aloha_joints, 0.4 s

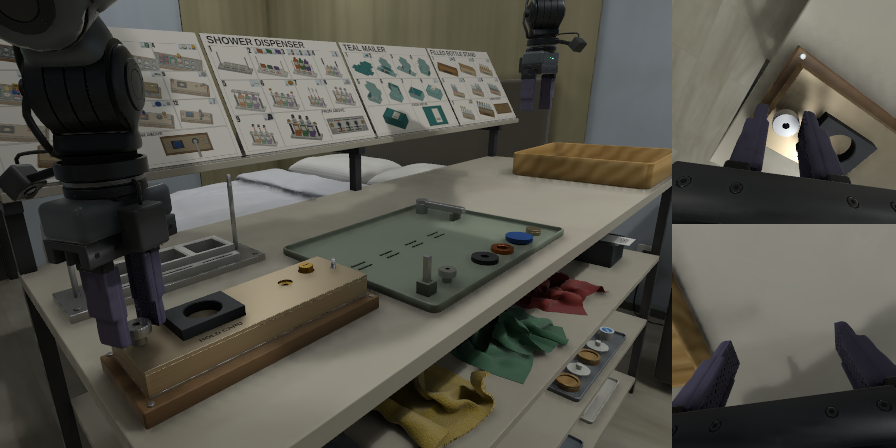R joints 76 60 -99 103 -71 -11 131, 428 -345 221, 0 0 -100, 0 100 0, 94. L joints 21 52 -12 33 -65 -29 -119, 355 672 73, 0 0 -100, 40 -92 0, 31. Torso joints 615. Base. Camera -41 778 271, 70 -65 -29, -69 -73 -3
[0.374, 0.911, -0.212, 0.569, -1.138, -0.498, -2.070, 0.33, 1.321, 1.046, -1.721, 1.789, -1.236, -0.200, 2.290, 1.00, 0.615, 0.000, 0.000, 0.000]

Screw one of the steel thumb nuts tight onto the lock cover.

[0.358, 0.894, -0.138, 0.567, -1.136, -0.549, -1.809, 0.33, 1.320, 1.046, -1.721, 1.789, -1.236, -0.200, 2.290, 1.00, 0.615, 0.000, 0.000, 0.000]
